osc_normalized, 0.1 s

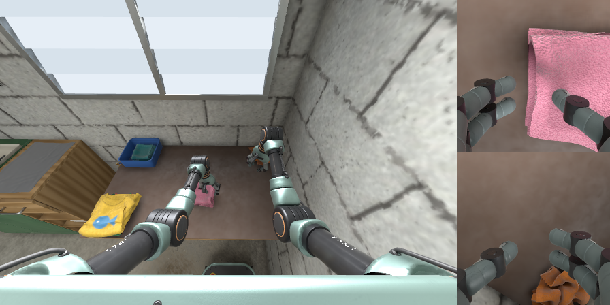R 579 -136 207, 4 14 -99, 71 69 13, 30, tips 0 -24 145, 12 23 146, -12 23 146. L 512 99 57, -14 -14 -98, 10 98 -15, 34, tips 0 27 146, 12 -25 147, -12 -25 147. Base. Head 0 50. Camera 132 0 858, 64 0 -77, 0 -100 0

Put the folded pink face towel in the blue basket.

[0.000, 0.000, 0.000, 0.000, 0.000, 0.000, 0.52, 0.000, 0.000, 0.000, 0.000, 0.000, 0.000, 0.000, 0.000, 0.000, 0.001, 0.012, 0.041, 0.000, 0.011, 0.000, 0.43, 0.000, 0.000, 0.000, 0.000, 0.000, 0.000, 0.000, 0.000, 0.000, 0.000, 0.000, 0.000, 0.000, 0.000]
